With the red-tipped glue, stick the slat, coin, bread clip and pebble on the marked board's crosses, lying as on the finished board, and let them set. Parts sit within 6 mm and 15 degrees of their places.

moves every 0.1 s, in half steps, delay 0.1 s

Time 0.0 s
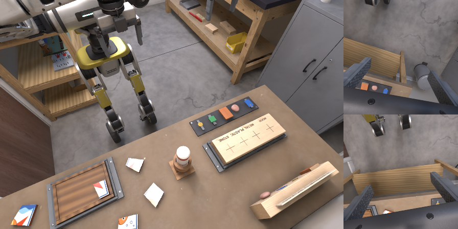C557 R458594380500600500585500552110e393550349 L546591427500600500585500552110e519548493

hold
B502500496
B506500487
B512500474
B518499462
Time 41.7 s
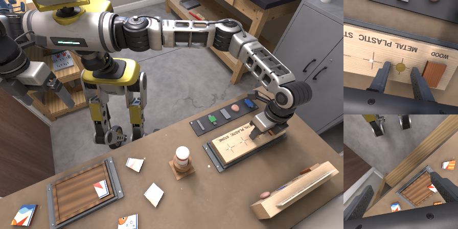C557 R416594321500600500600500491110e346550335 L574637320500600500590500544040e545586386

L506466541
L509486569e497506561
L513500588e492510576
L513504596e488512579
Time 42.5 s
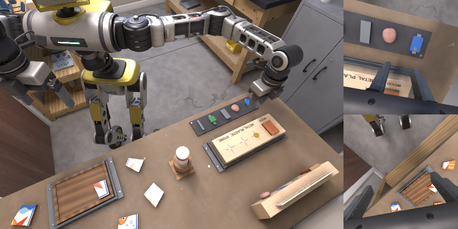C557 R416594321500600500600500491110e346550335 L579637353500600500590500544040e540588414

L507538551500498500500
L504528534
L502516518e495508511
Le499510502
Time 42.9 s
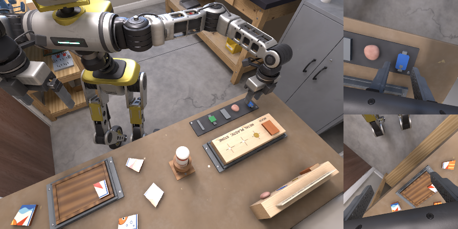C557 R416594321500600500600500491110e346550335 L580643361500600500589500545040e538590420

hold
hold
hold
L500512500
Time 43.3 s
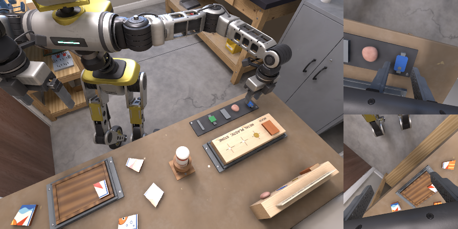C557 R416594321500600500600500491110e346550335 L580643362500600500589500545040e538590420

L500522500
L500526500
L498524499
L498514499
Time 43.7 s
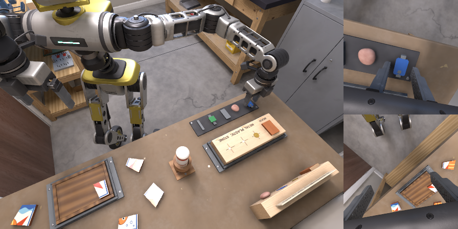C557 R416594321500600500600500491110e346550335 L580649362500600500589500545040e538591420

L500504500
hold
hold
L500500500500500500480
hold
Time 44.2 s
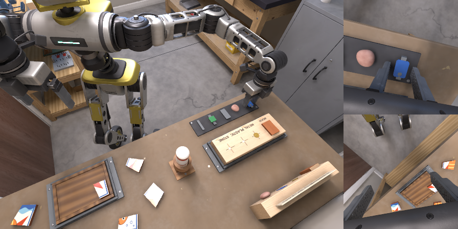C557 R416594321500600500600500491110e346550335 L580649361500600500589500545025e538591420

hold
hold
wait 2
L500484500
L498468496
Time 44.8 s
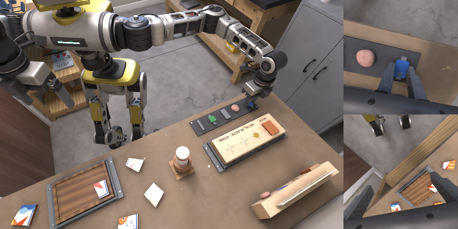C557 R416594321500600500600500491110e346550335 L580648361500600500589500545023e538591420

L491454477
L484444453
L475450430
L470462417
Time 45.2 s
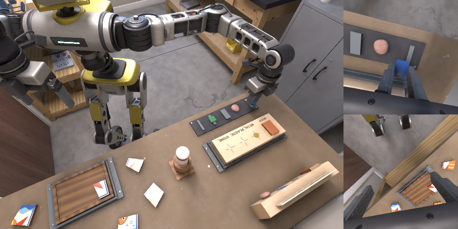C557 R416594321500600500600500491110e346550335 L576637352500600500589500545023e540588414

L465478409e520496434
L462492402e519500426
L464498400
L464500400
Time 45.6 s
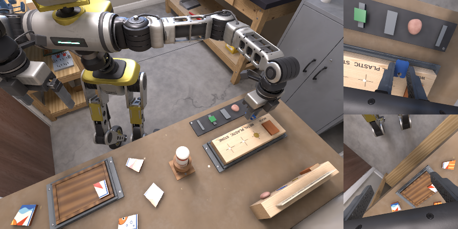C557 R416594321500600500600500491110e346550335 L568634331500600500589500545023e544587398

L465502409500502500500
L469506421
L482514449
L493520478
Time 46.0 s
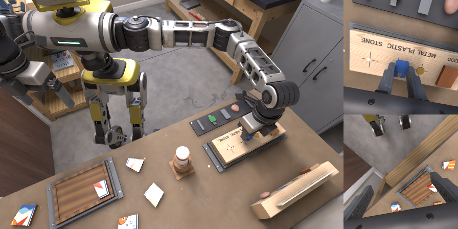C557 R416594321500600500600500491110e346550335 L562635314500600501590500544023e545586384

L499516497
hold
hold
hold
L500504500
